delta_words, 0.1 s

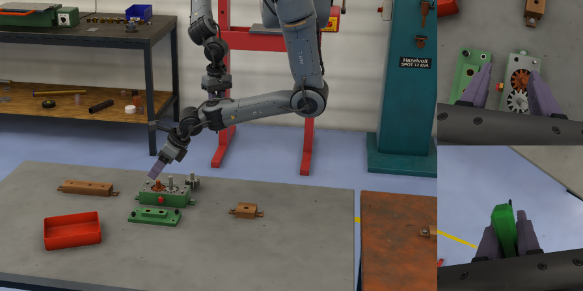R -10 749 1978, 0 100 0, -87 0 -50, 22. L -199 844 1690, -55 83 11, 20 0 98, 52. Base. Camera 971, 0 41 91, 100 0 0

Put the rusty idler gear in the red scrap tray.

R right 0 close 21 L right 1 down 3 away 29 tipnear 1 tipright 2 B500500500
